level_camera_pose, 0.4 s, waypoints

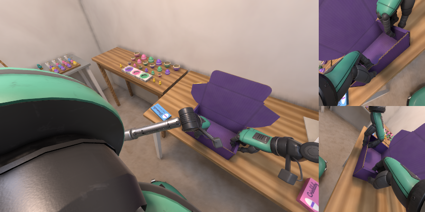R 298 502 200, -6 99 11, -63 -12 77, 0, tips 15 39 123, 16 59 124, 7 45 60, -10 43 56, -22 42 51. L 155 507 265, -4 100 -3, -77 -5 -64, 0, tips 16 -37 123, 21 -49 125, 5 -48 124, -12 -45 121, -28 -82 110. Base. Head 42 44. Camera 550, -4 74 67, 100 6 0
R575625300494599511437488577000t500500500i500500500m500500500r500500500l500500500 L539627316496600497423495436000t500500500i500500500m500500500r500500500l500500500 B500500500 E500500

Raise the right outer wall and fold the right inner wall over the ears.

R574625300492599510437487577000t500501499m500500502 L539626316497600497424496435000t501496499i499503498
